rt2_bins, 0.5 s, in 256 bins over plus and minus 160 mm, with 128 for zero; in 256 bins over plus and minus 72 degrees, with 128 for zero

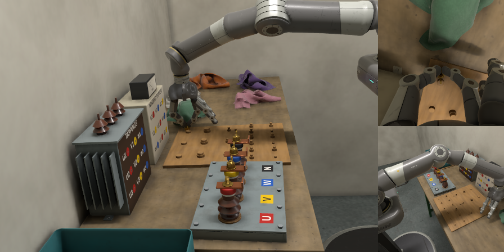R 773 -191 41, 2 -12 -99, -98 -19 0, 0, tips 0 -11 175, 30 112 167, 0 11 177, -30 112 167. Camera 546 1253 573, 14 -93 -35, -99 -11 -10

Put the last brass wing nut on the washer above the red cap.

0 122 149 186 129 130 144 255 128 128 128 128 119 133 128 128 128 128 119 132
